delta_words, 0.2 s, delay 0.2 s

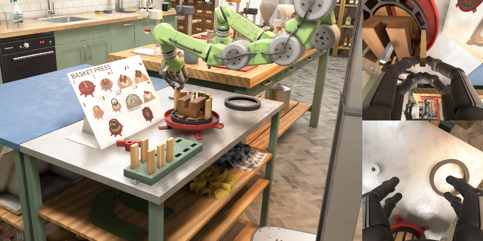R 202 437 1920, 1 98 19, 99 1 -10, 89, tips 19 -52 147, 18 53 147, -18 53 147, -18 -52 147. L 3 460 1635, 25 89 38, -84 1 54, 6, tips 18 11 146, 18 -11 146, -18 -4 145, -18 6 145. Base. Camera 630, 1 36 93, 100 -2 0

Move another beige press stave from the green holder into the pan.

R right 0t500500500i500500500m500500500r500500500 L left 1 down 2 near 1 close 6t500484492i500524487m500522487r500478488 B500500500
